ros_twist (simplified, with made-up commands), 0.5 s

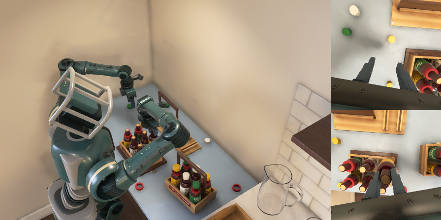R 382 18 219, 18 5 -98, 30 -95 0, 24. L 420 308 181, 8 -2 -100, -16 -99 1, 49. Base. Camera -226 -1058 1440, 40 63 -66, 84 -55 -2

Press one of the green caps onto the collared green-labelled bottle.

right_twist: {linear: {x: -0.015, y: 0.015, z: 0.003}, angular: {x: 0.00, y: 0.01, z: 0.03}}
right_gripper: {position: 0.014}
left_twist: {linear: {x: 0.085, y: 0.215, z: -0.017}, angular: {x: 0.03, y: 0.06, z: 0.03}}
left_gripper: {position: 0.052}
cmd_vel: {linear: {x: 0.000, y: 0.000}, angular: {z: 0.000}}
